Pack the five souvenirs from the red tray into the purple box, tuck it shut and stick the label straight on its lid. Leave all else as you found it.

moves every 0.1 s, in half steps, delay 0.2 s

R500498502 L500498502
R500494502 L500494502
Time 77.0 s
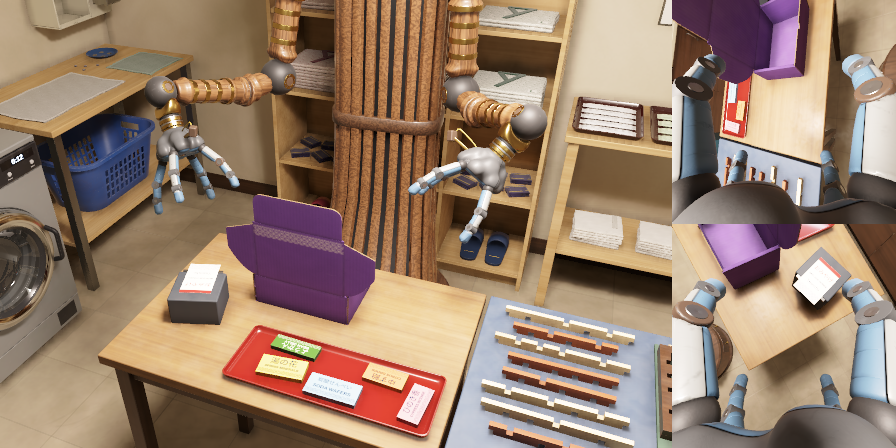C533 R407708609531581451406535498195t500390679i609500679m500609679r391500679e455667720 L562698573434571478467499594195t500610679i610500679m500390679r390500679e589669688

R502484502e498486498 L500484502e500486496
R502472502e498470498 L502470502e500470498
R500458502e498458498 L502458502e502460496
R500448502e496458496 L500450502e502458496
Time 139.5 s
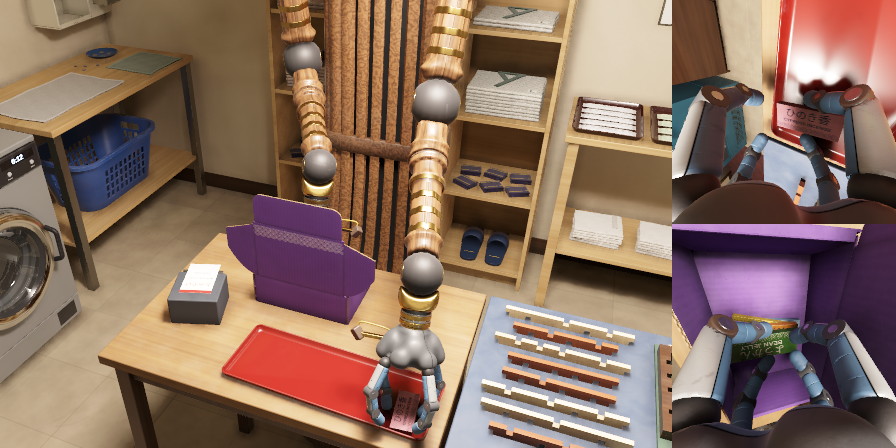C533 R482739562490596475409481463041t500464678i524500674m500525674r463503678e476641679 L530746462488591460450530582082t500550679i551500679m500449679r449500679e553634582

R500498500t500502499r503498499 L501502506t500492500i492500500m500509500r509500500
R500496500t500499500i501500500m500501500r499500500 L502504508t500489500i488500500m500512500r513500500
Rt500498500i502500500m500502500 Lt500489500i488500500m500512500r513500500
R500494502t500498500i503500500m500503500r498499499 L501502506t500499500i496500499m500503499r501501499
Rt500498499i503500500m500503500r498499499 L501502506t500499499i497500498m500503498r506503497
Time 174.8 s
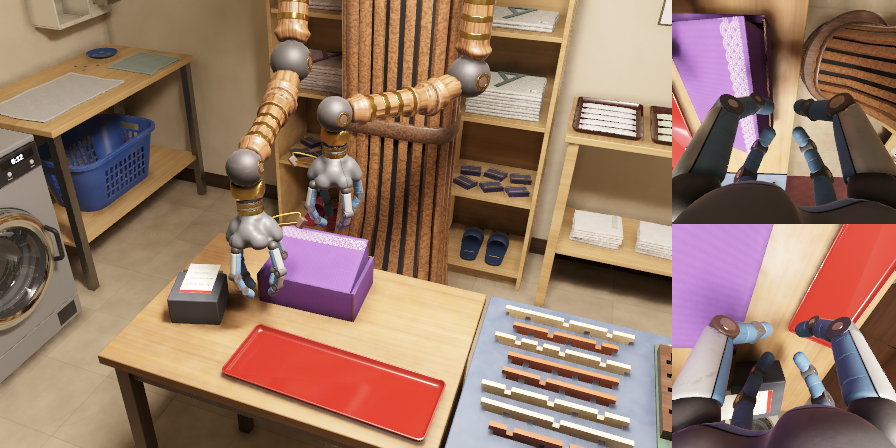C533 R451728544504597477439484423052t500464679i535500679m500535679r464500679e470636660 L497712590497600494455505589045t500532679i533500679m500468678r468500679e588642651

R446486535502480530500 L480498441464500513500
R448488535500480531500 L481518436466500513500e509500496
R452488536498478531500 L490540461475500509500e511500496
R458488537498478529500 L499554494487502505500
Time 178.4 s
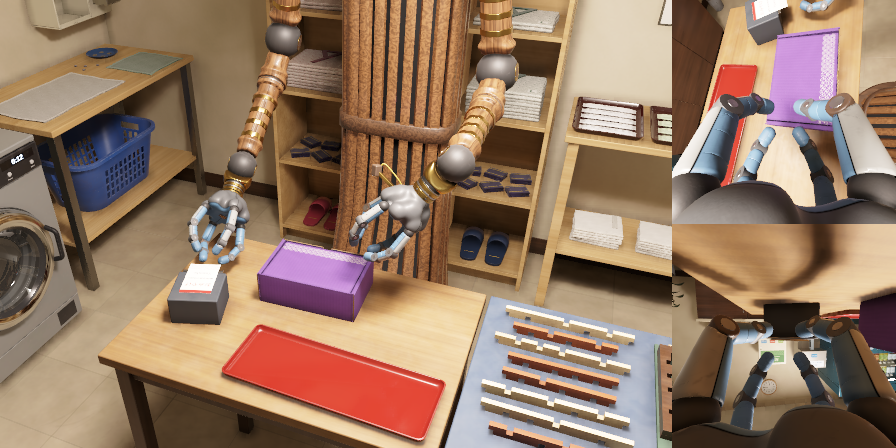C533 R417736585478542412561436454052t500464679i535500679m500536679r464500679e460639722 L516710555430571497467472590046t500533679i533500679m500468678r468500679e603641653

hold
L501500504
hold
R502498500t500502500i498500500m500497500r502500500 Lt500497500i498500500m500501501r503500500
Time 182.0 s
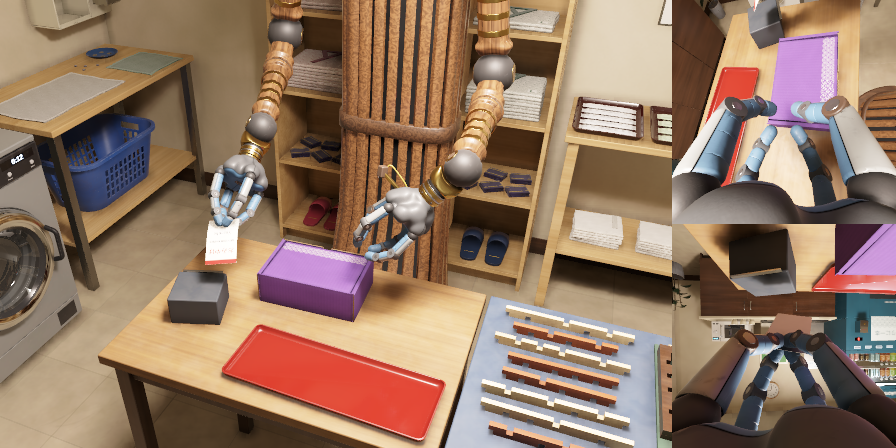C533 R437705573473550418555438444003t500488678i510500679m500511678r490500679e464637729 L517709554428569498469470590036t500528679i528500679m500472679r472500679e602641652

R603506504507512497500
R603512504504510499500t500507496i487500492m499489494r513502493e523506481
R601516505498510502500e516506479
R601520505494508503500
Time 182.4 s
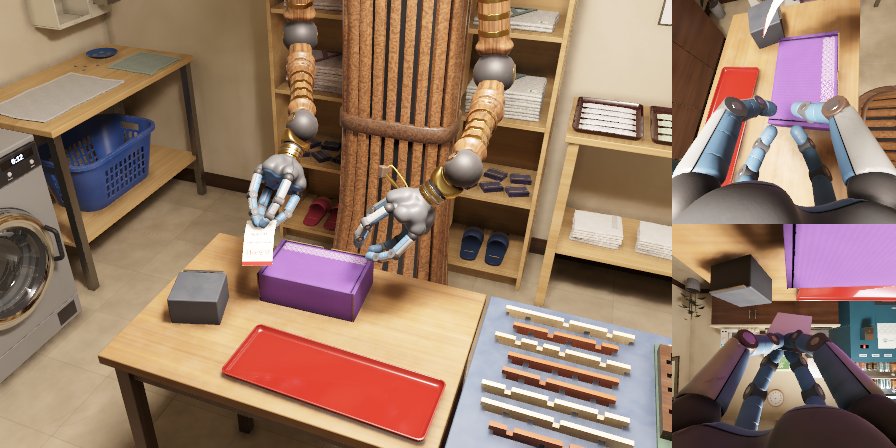C533 R457706573467555423549441436003t500488678i510500679m500511678r490500679e472638728 L517709554428569498469470590036t500528679i528500679m500472679r472500679e602641652

R599524505491508504500r513502492
R597526506487508507500
R585524506485506507500
R568520505487504505500
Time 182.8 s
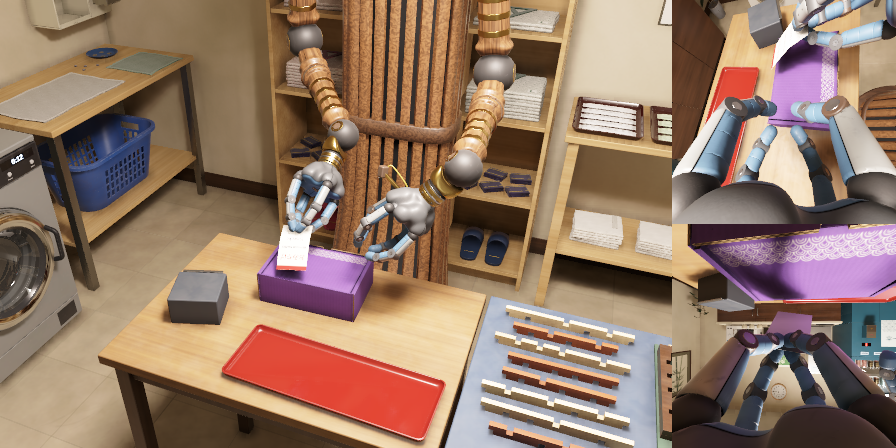C533 R478711574460550423547439436003t500488678i510500679m500511678r489500679e475640722 L517709554428569498469470590036t500528679i528500679m500472679r472500679e602641652

R540512505
R515504503498502500500
hold
hold
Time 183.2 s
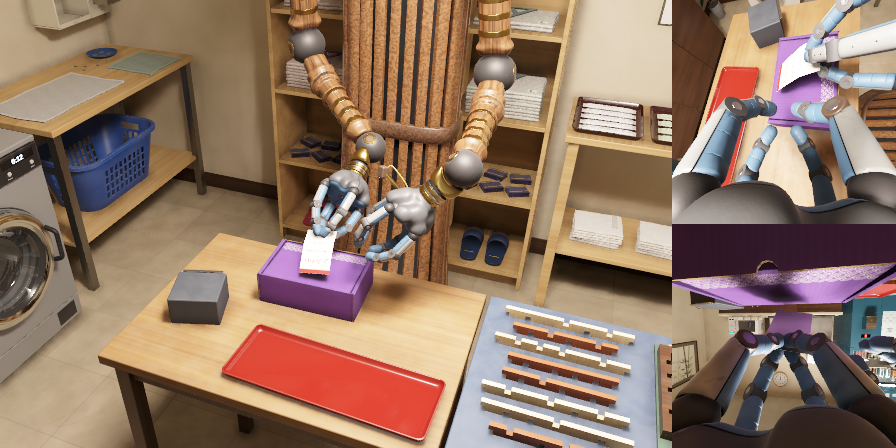C533 R490714574456542421547436440003t500488678i510500679m500511678r489500679e477641714 L517709554428569498469470590036t500528679i528500679m500472679r472500679e602641652

hold
hold
hold
hold
hold
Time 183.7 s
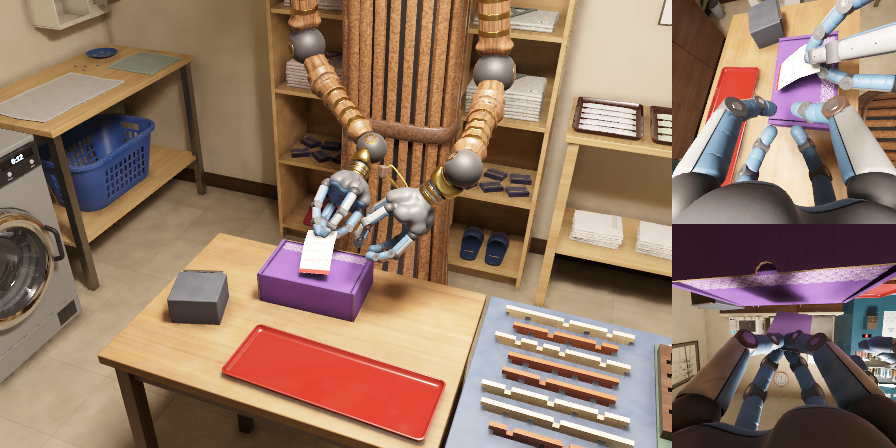C533 R490714574455542421547436439003t500488678i510500679m500511678r489500679e477641714 L517709554428569498469470590036t500528679i528500679m500472679r472500679e602641652

hold
R489510506500498500500 L466502503510504498500
R483522509 L429508504517508495500
R486530511 L403512503523512491500
R494530509502500498500 L397516506525512491500
R502528512507500495500 L397524514521510492500
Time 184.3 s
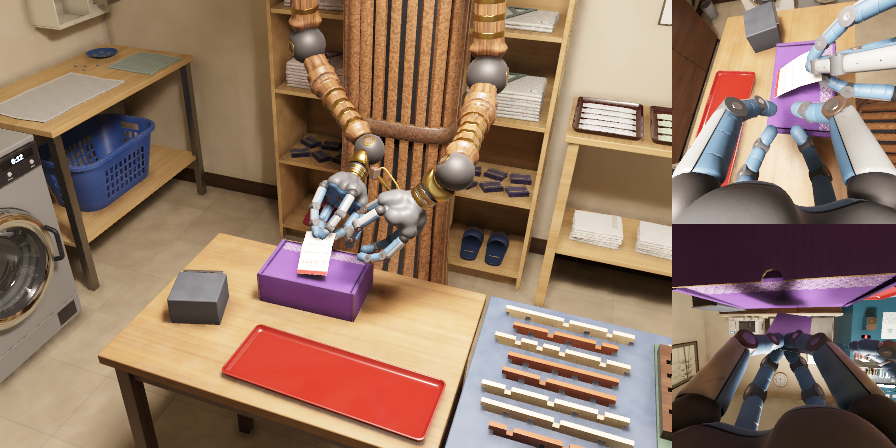C533 R489717575456542421548436440003t500488678i510500679m500511678r489500679e477641714 L507711555430571507472463588036t500528679i528500679m500472679r472500679e587642645

R507528515511500494500 L407536526517508493500
R509526515513500493500 L429542534
R509524513513500493500 L454544533502502498500
R505514507 L478536525
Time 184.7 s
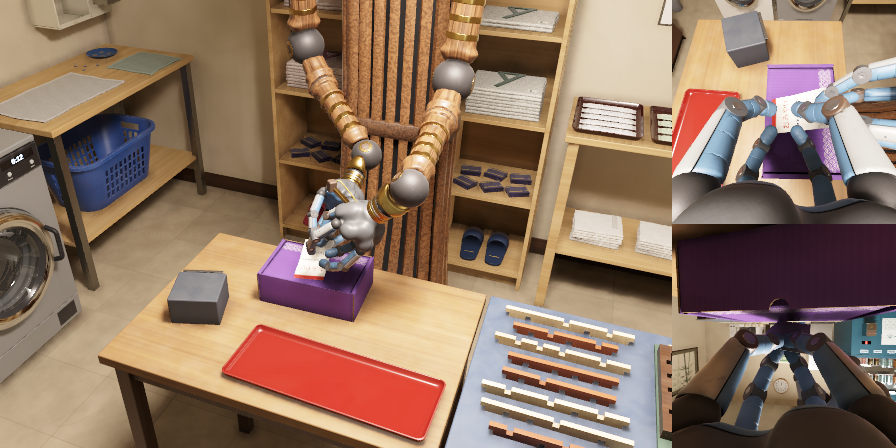C533 R489724578458548423545438436003t500488678i510500679m500511678r489500679e477641714 L486718559434571523476451584036t500528679i528500679m500472679r472500679e569640636

L496526511
L503522504
Rm500488493r513503492 L502518502
Ri486501491r514503492 L500512502
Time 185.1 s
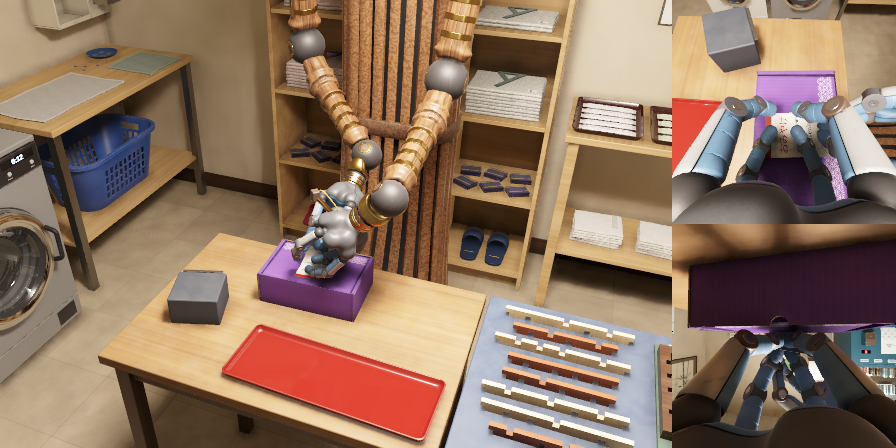C533 R490727579459552425544440433003t500488678i510500679m500511678r489500679e477641713 L481725563435572524476451584036t500528679i528500679m500472679r472500679e568640636

Rt500508495i484501490m500486491r515503491 L500508502r498497501
Rt500509494i482501488m500484490r517502489 Lm498497501r497495501
Rt500510494i481502488m499483490r518502489 Lm498496502r496494502
Lm497496502r495493502
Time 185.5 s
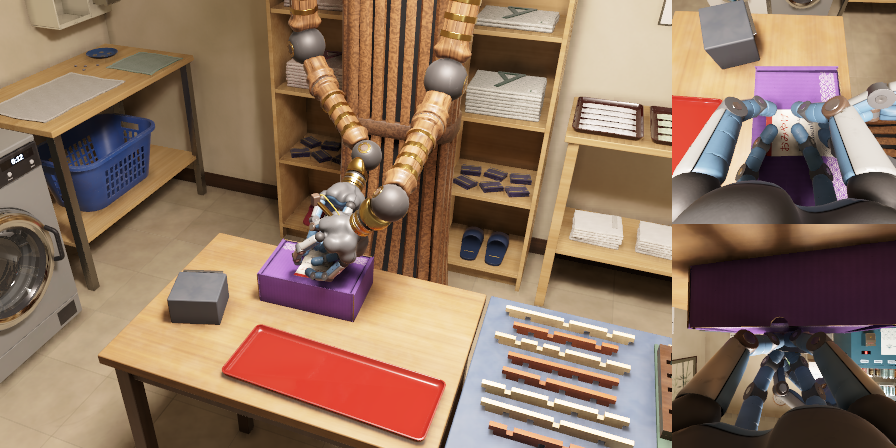C533 R490727579459553426544440433003t500489678i511499679m501511678r489501679e477641713 L482727563435572523476451584034t500528679i528500679m502475678r475504678e567640635

Lm497495502
Rt500495500i503500500m499503500r497500500 Lm497495503r494492502
Lm497494503r493492502
Rt500494501 Lm497494503
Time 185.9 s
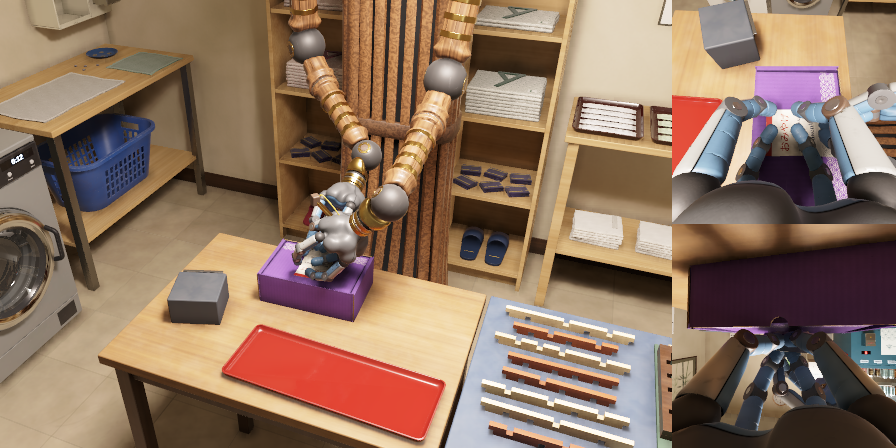C533 R490727579459553426544440433002t500489677i511499679m501511678r490501679e477641713 L482727563435572523476451584034t500528679i528500679m501474678r475503678e567640635

Rt500494502i503503500m499503500r497501500 Lm497493503r492492503
Rt500491503i503505500m500503500r497500500
Ri503505500m500503500r497500500 Lm497492503r491493503
Rt500491503i503505500m500503500r497500500 Lm497492503
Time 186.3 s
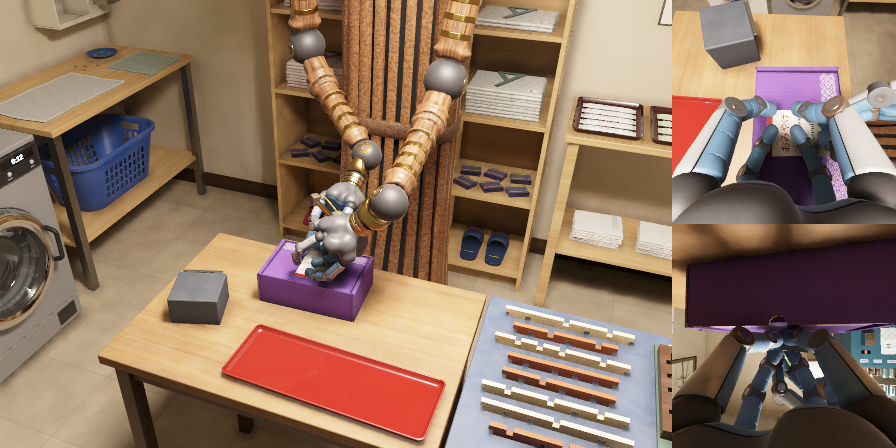C533 R490727578459552425544440433009t500485677i513497679m500514678r486500679e477641713 L481727563435572523476451584034t500528679i528500679m501475678r475501677e567640635

Rt500489504i503505500m500503500r497500500 Lm497491503r491493504
Rt500488505i503505500m500503500r497500500 Lr490493504
Rt500488506i504505501m500503500r497500500
Rt500493504i504505501m500503500r497500500 Lm498491504
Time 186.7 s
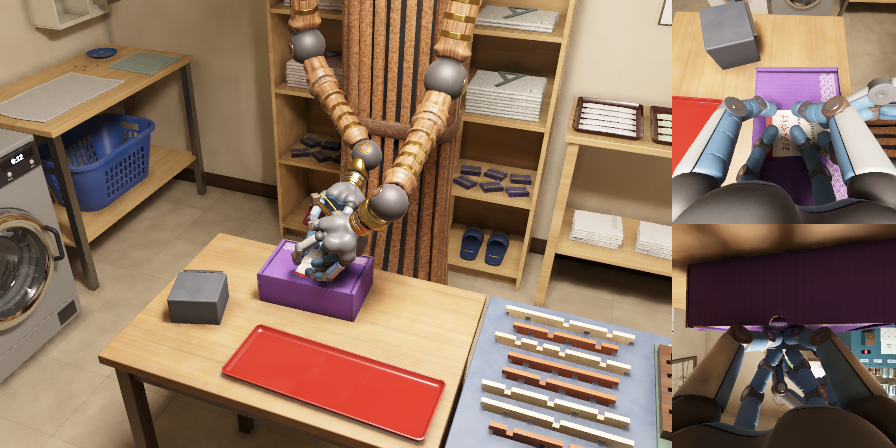C533 R490727578459552425544440433016t500482677i516495678m500517678r483501678e477641713 L481727563435572523476451584034t500528679i528500679m500474678r474500678e567640635

Rt500504499i503506501m500503500r497500500 Lm498490504r490494504
Rt500509497i501506500m500503500r497500500
Rt500510496i499505499m500503500r497500500
Rt500505498i498504499m500503500r497500500 Lr490495503
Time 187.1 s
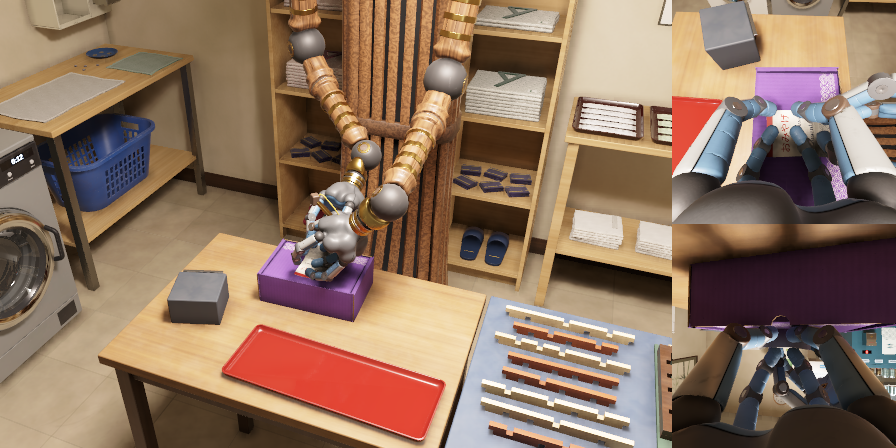C533 R489727579458552426544440433026t500474681i520498680m500520678r480501678e477641713 L481727563435572523476451584035t500528679i528500679m499474678r473499679e567640636

Rt500499500i498499499m500504500r497500500 Lm499489504
Ri499497500m500504501r497500500
Ri500497500m500505501r496500500 Lr490496503
Rm500505501r495500500 Lm499488504
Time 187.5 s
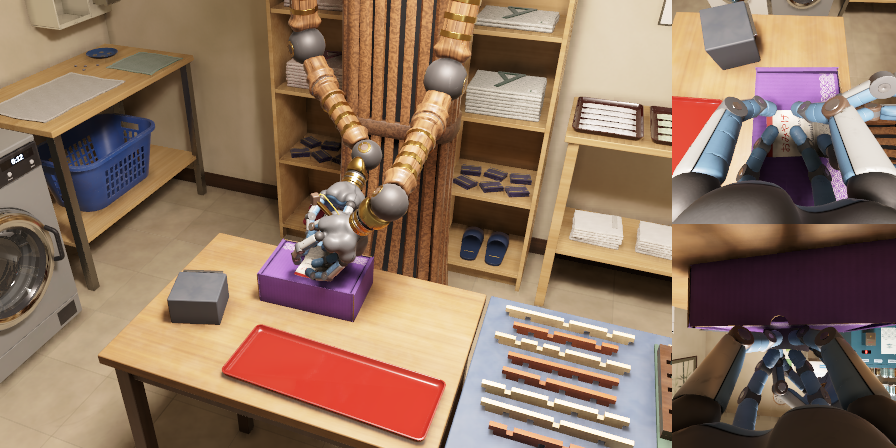C533 R490727579459552426544440433022t500482678i519503679m500524678r477501678e477641713 L481727563435572523476451584035t500528679i528500679m499474678r472499679e567640635

Ri501500500r495499501
R500498502
R504498509 Lm499487505r490497504
R506500519 Lm500487505
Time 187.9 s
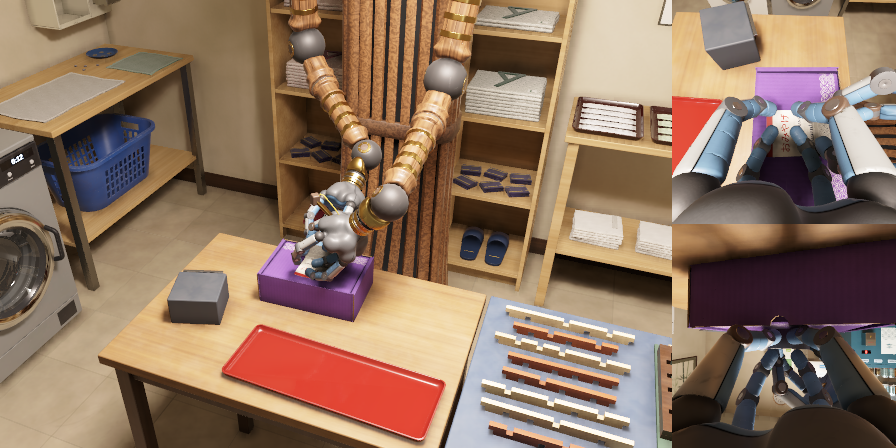C533 R490727579459552426544440433029t500481679i519500679m500529679r471500679e477641713 L481727563435572523476451584035t500528679i528500679m499473678r472499679e567640635

R510500529
R513498534 Lm500486505
R514496540
R514496542 Lr490498504
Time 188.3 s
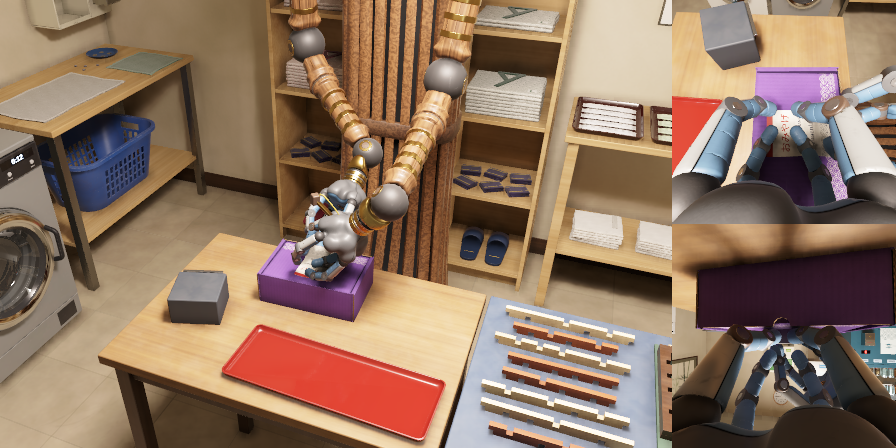C533 R491727583459553426544440433030t500481679i520500679m500530679r470500679e477641717 L481727563435572523476451584035t500528679i528500679m500473678r472499679e567640635

R510496529500500500500
R504498511 Lm499486505
Lr489498504
Lm498486505
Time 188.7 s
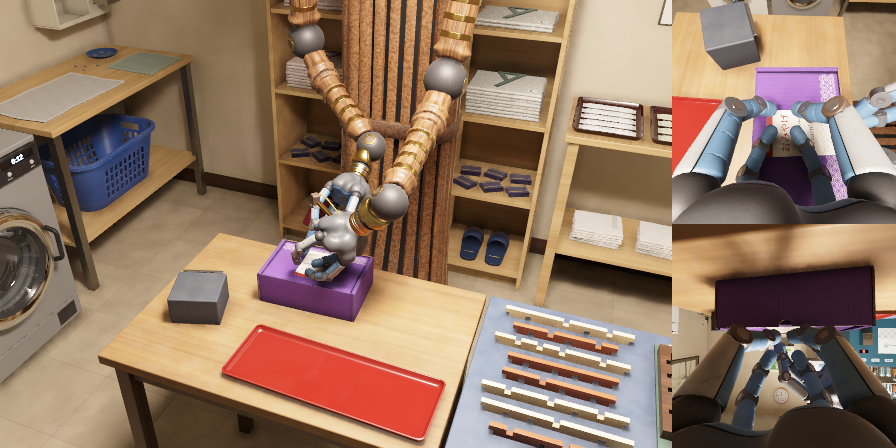C533 R493726590459553426544440433030t500481679i520500679m500530679r470500679e476640722 L481727563435572523476451584036t500528679i528500679m501472679r472499679e567640635

Lr489499504
hold
R501498506t500494500i505500500m500495500r504500500 L503506504r490499503
R501490528t500489500i511500500m500501500r499500500 L503490504
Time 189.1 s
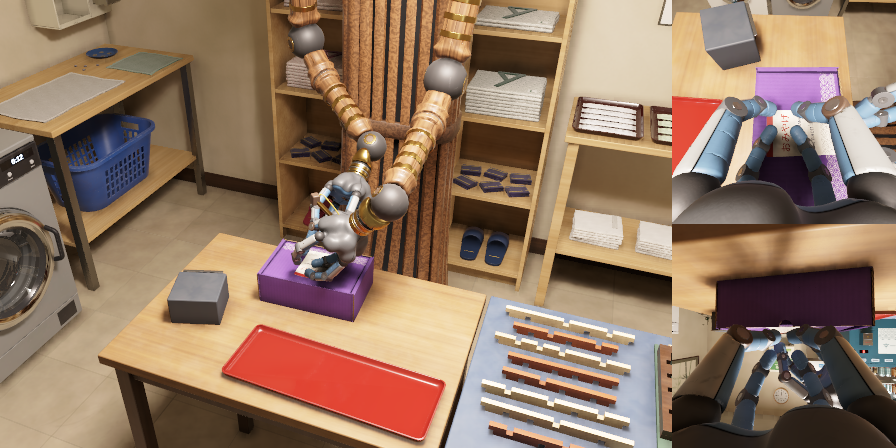C533 R494726590459553426544440433030t500481679i520500679m500530679r470500679e476640722 L481727563435572523476451584036t500528679i528500679m501472679r472499679e567640635

R499482555t500484500i516500500m500507500r493500500 L505474503r490499503
R481474571500498498500t500483500i518500500m500514500r486500500 L520480498r496500501
R460468575501498494500t500482500i519500500m500518500r482500500 L535496493m500502499r506501498
R438466569500498492500t500482500i519500500m500519500r481500500 L529514494m501510496r508501497
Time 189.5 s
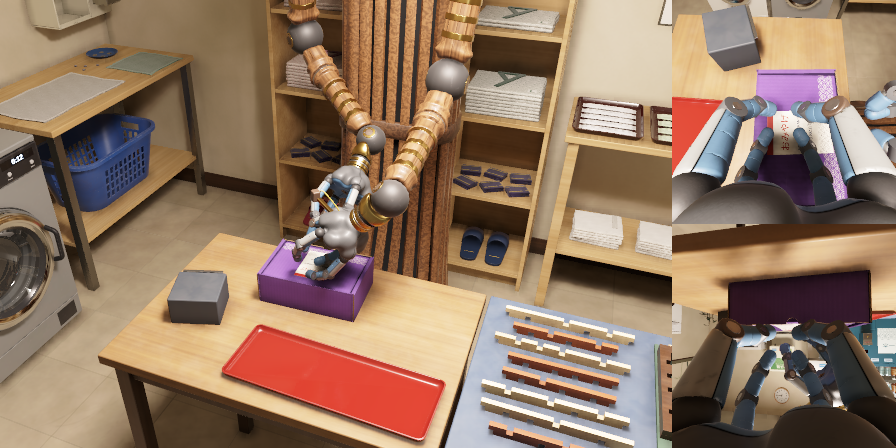C533 R492723600460554426544440433050t500465679i534500679m500534679r466500679e475637732 L483724562435572523476451584048t500528679i528500679m499460683r463499682e570640637

R424468560500498492500t500482500i520500500m500519500r481500500 L510524498m501512496r508501497
R419470553500496492500t500483500i518500500m500518500r482500500e462460577 L500518500m501509497
R418468551500496490500e457458572 Lm499504499
R419468553502498489500e456454568 L500490502
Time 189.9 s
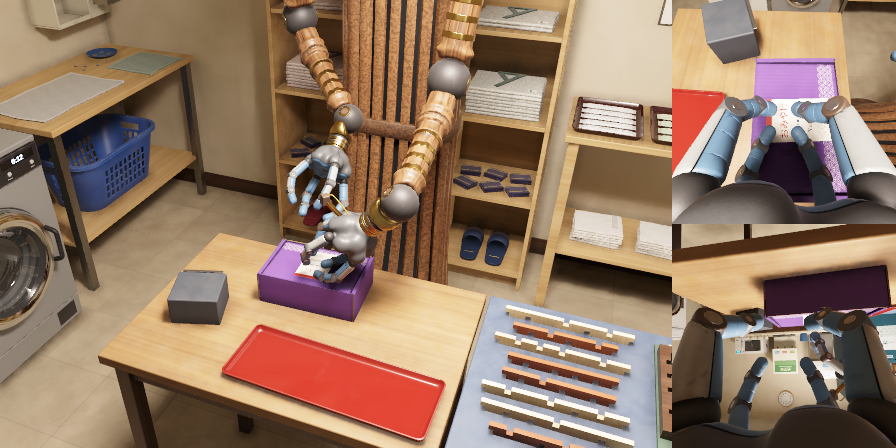C533 R479717612465557426541438433089t500445679i554500679m500554679r446500679e471631748 L487727561434572523476451584037t500528679i528500679m501471679r471500679e569640636

R420468552502498491500e453454560 L502474508m498500500
R432472546500498492500e453458550 L514478542m499499500
R446476537499498494500e459464539 L529494578
R470484524500498498500e478478521 L527514564
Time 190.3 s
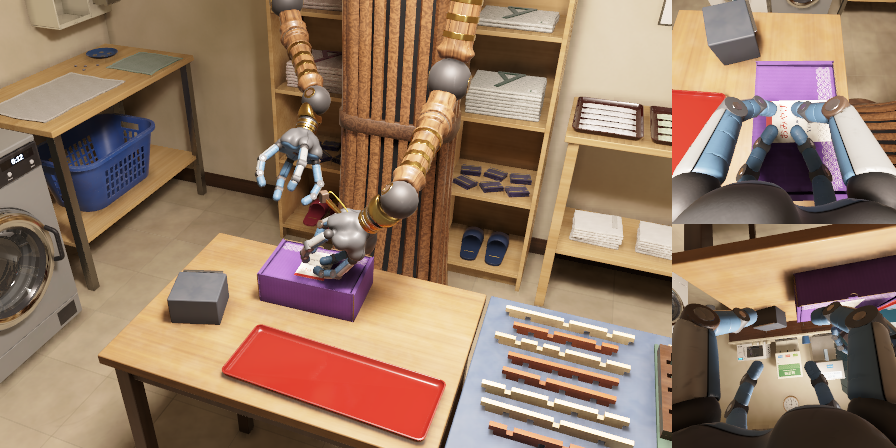C533 R462710623471561426538436433107t500437679i563500679m500563679r437500679e460621763 L487724562435572523476451584035t500528679i528500679m500473679r472500678e570640636

Re495492505 L513526526m500499500
R500500498 L503522504
L500508498
L500488500m500498501
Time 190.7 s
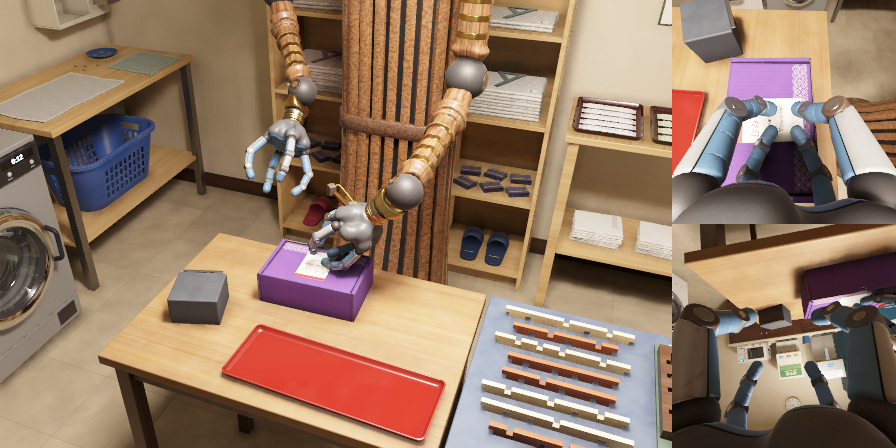C533 R456708627474562426537435433107t500437679i563500679m500563679r437500679e454615768 L491727573435572523476451584035t500528679i528500679m500473678r472500678e582642644

L496474503m500497502
L467476517
L434490529
L445512523
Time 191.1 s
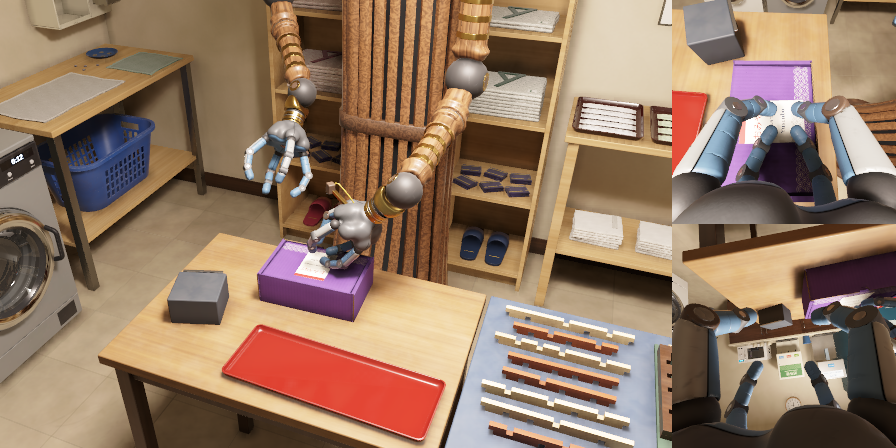C533 R456708626473562426537436433107t500437679i563500679m500563679r437500679e454615768 L487724574435572523476451584037t500528679i528500679m500472679r472500678e582642644

L477526509
L500522500
L504504499
L504488501
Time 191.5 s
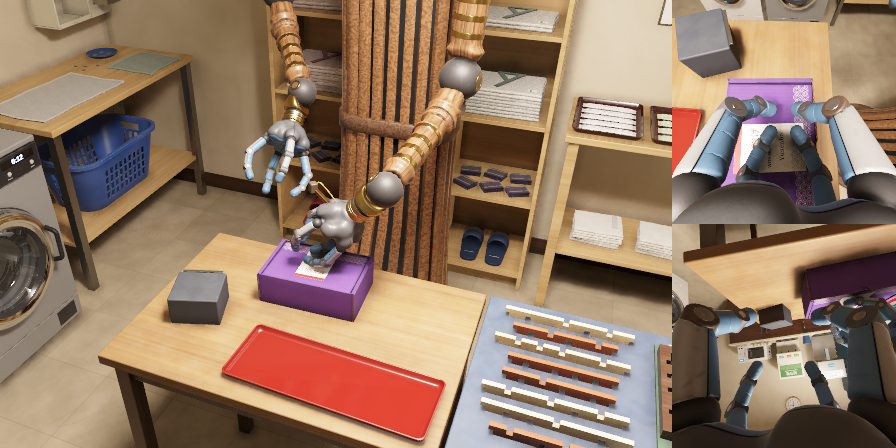C533 R456708626473562426537436433107t500437679i563500679m500563679r437500679e454616768 L480727576435572523476451584035t500528679i528500679m501473678r472500678e579642643

L502474498
L489476463
L475492425e410486456
L478510437
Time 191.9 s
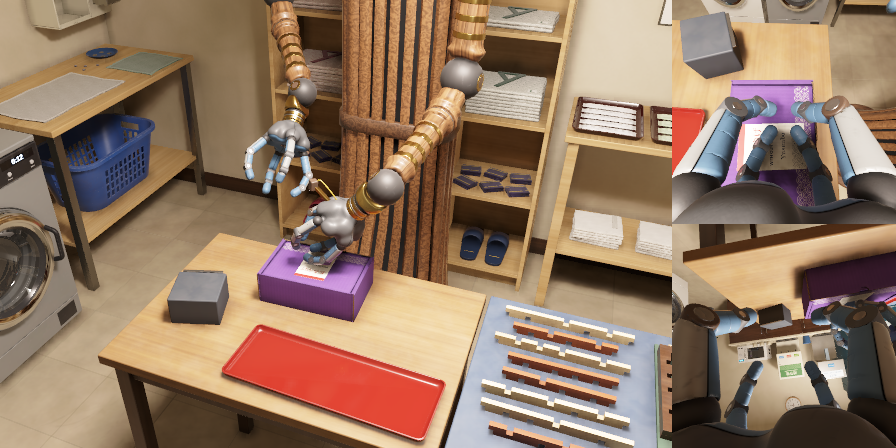C533 R456708627473561426537436433107t500437679i563500679m500563679r437500679e454616768 L479724573434572523476451584036t500528679i528500679m500472679r472500678e576641642

L490524480
L504520497
L505502503
L505474505m499497501
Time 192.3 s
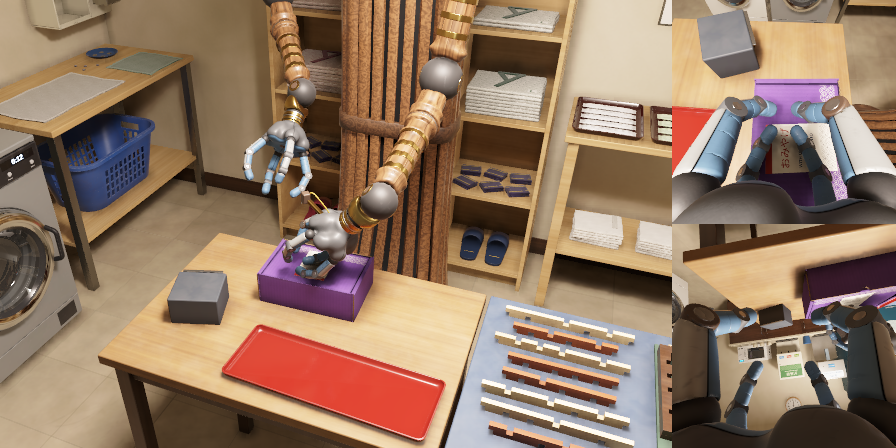C533 R455708626474562426537436433107t500437679i563500679m500563679r437500679e454616768 L476727565434572524476451584034t500528679i528500679m501474678r473501678e565639636

L507448503
L517442495
L533450490
L527470491
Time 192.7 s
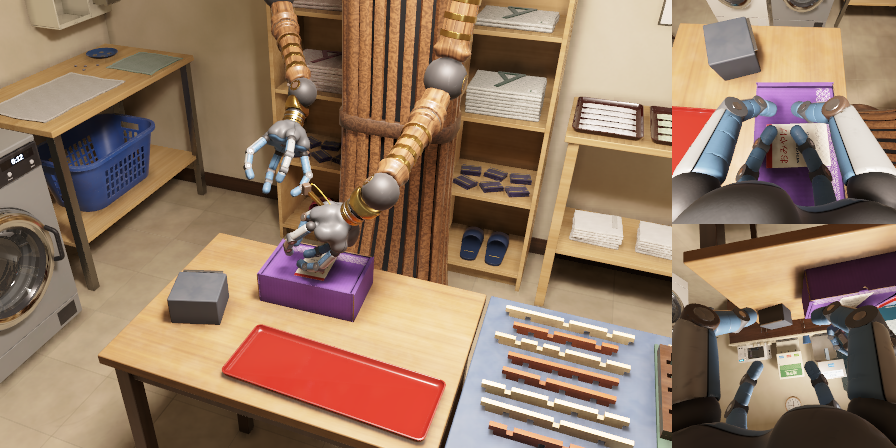C533 R456708627473561426537435433107t500437679i563500679m500563679r437500679e454615768 L477720565435572523476451584036t500528679i528500679m500472679r472500678e568640637

hold
hold
hold
L502498502
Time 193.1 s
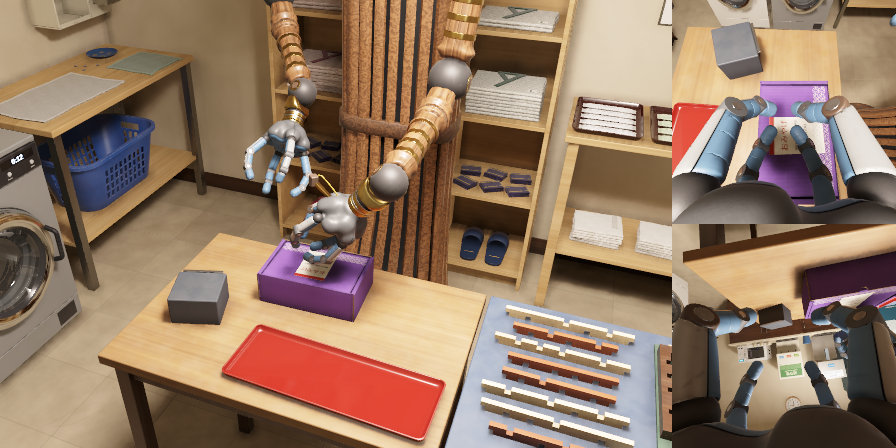C533 R456708626473562426537436433107t500437679i563500679m500563679r437500679e454616768 L481715563435572523476451584037t500528679i528500679m500472679r472500678e571640638

hold
R504500501 L504498501
R506500501 L504498501
L504498501
hold
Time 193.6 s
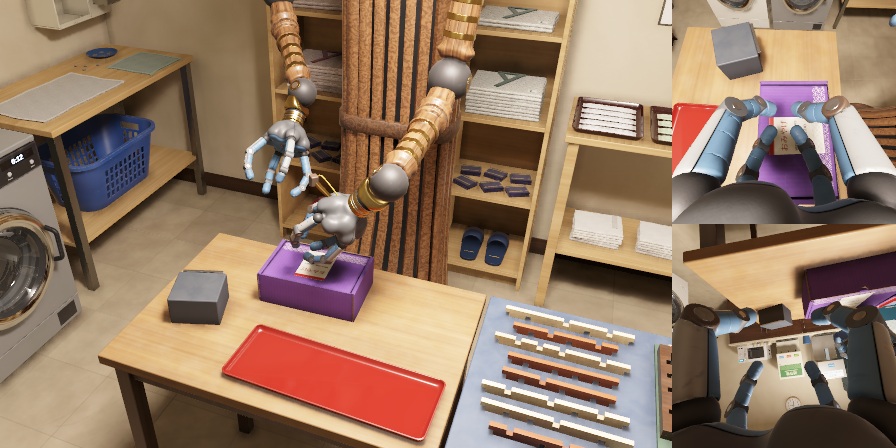C533 R456708626473562426537436433107t500437679i563500679m500563679r437500679e454616768 L481715563435572523476451584037t500528679i528500679m500472679r472500678e571640638

hold
L527492495496498501500t500502500i502500500m500499500r498500500
L555486487491496504500t500508500i508500500m500493500r492500500
L574480482489496504500t500513500i513500500m500487500r487500500
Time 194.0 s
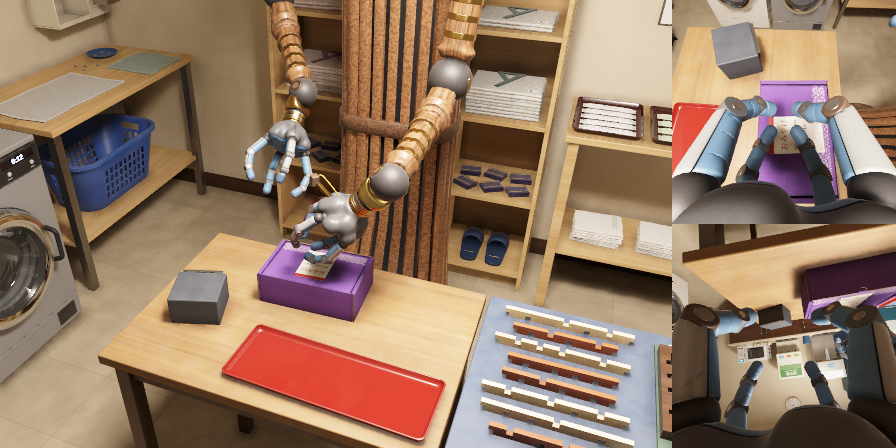C533 R456708626473562426537436433107t500437679i563500679m500563679r437500679e455616768 L483714563434572522475452584037t500528679i528500679m500471679r472500678e573641639

L582478480487496505500t500517500i517500500m500483500r483500500
L588478479487494505500t500518500i519500500m500481500r481500501
L588478479487494507500t500518500i519500500m500481500r481500501
L585476477485494507500t500517500i519500500m500481500r481500500
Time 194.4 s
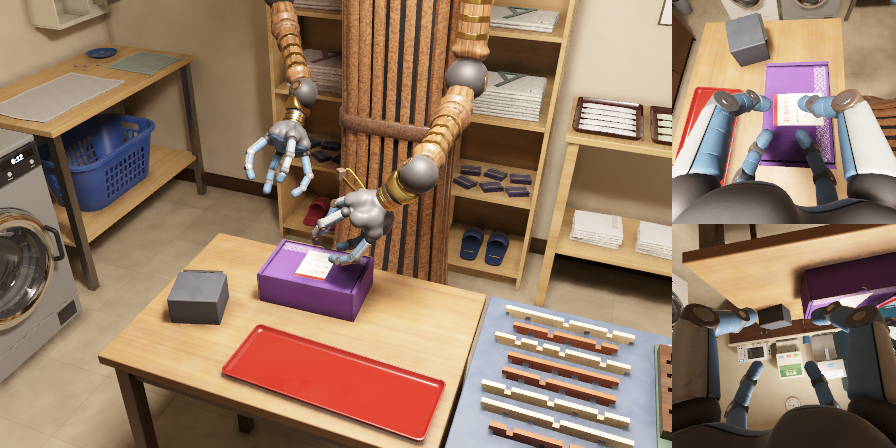C533 R456708626473561426537435433107t500437679i563500679m500563679r437500679e455616768 L497710559432572514474459587066t500543679i542500679m500458679r458500678e583642643

L581478478485494505500e560498523
L570482482489494504500
L555486487491496504500
L533490493
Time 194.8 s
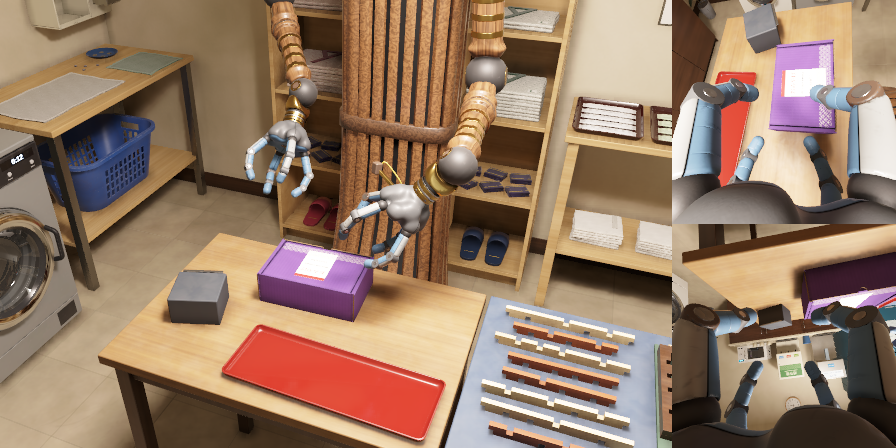C533 R456708626473561426537436433107t500437679i563500679m500563679r437500679e454616768 L517705553429570502471468590106t500563679i562500679m500438679r437500679e598642650

hold
hold
L500500502
hold
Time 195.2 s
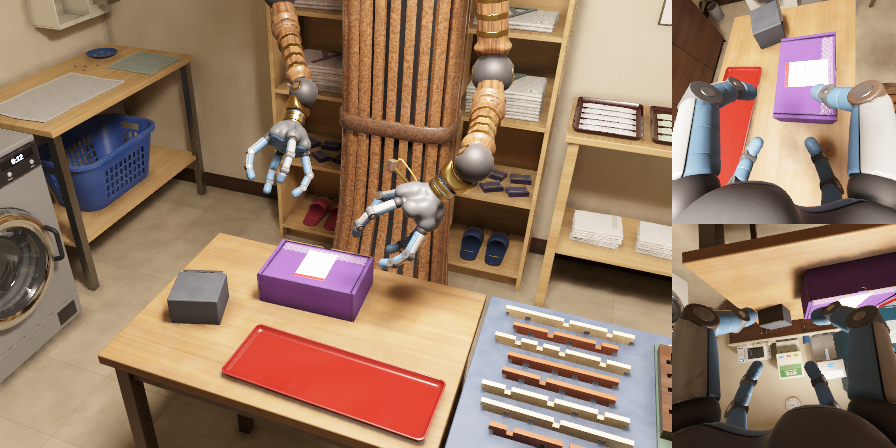C533 R457708626473561426537436433107t500437679i563500679m500563679r437500679e454616768 L521704552428570500471470591107t500563679i563500679m500437679r437500679e600641651

hold
hold
hold
hold
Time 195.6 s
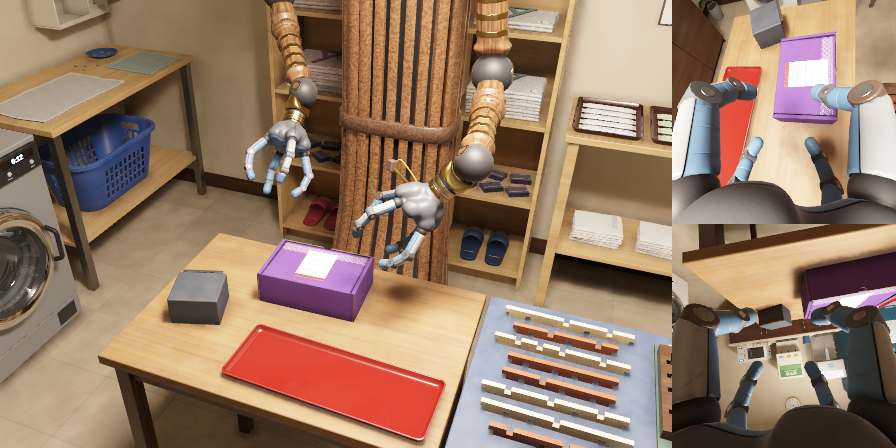C533 R456708626473562426537436433107t500437679i563500679m500563679r437500679e454616768 L521704552428570500470470591107t500563679i563500679m500437679r437500679e600641651

hold
hold
hold
hold
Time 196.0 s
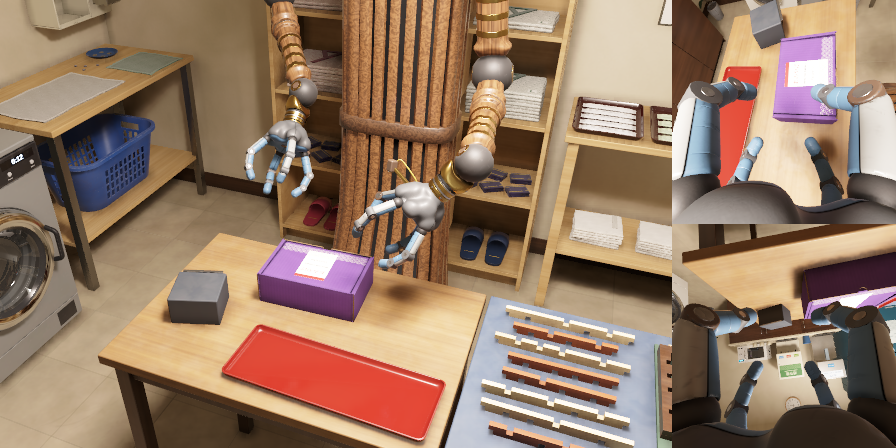C533 R456708626473562426537436433107t500437679i563500679m500563679r437500679e454616768 L521704552428570500470470591107t500563679i563500679m500437679r437500679e600641651

done
